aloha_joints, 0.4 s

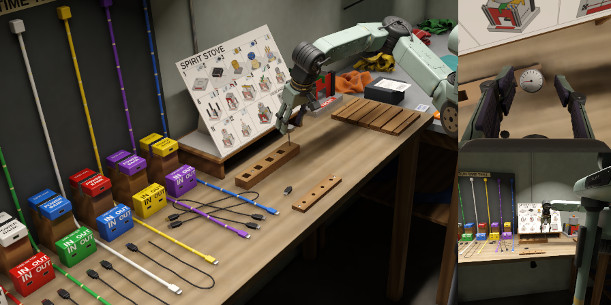R joints 22 111 -78 113 -86 95 -83, 643 261 970, 34 -3 -94, -9 -100 0, 58. Torso joints 618. Base. Camera -417 1284 1703, 70 -52 -49, -63 -78 -8
[0.379, 1.935, -1.362, 1.964, -1.502, 1.663, -1.446, 0.48, 0.618, 0.000, 0.000, 0.000]

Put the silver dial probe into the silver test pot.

[0.385, 1.919, -1.377, 1.981, -1.517, 1.645, -1.435, 0.23, 0.618, 0.000, 0.000, 0.000]
